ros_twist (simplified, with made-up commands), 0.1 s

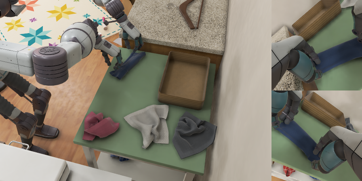R 624 157 57, -1 1 -100, 99 -10 -1, 21, tips 21 37 153, 30 78 155, 6 78 154. L 695 317 56, -1 0 -100, -97 24 1, 21, tips 21 -37 154, 30 -78 155, 6 -79 155. Camera 1004 -855 1079, -16 63 -76, 97 23 -1

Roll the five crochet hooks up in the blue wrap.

right_twist: {linear: {x: -0.004, y: -0.005, z: -0.007}, angular: {x: 0.20, y: 0.21, z: 0.08}}
right_gripper: {position: 0.020}
right_thumb: {thumb_x: 0.000, thumb_y: 0.000, thumb_z: 0.000}
right_index: {index_x: 0.000, index_y: 0.000, index_z: 0.000}
right_middle: {middle_x: 0.000, middle_y: 0.000, middle_z: 0.000}
left_twist: {linear: {x: 0.001, y: -0.008, z: -0.002}, angular: {x: 0.06, y: 0.22, z: 0.14}}
left_gripper: {position: 0.021}
left_thumb: {thumb_x: 0.000, thumb_y: 0.000, thumb_z: 0.000}
left_index: {index_x: 0.000, index_y: 0.000, index_z: 0.000}
left_middle: {middle_x: 0.000, middle_y: 0.000, middle_z: 0.000}
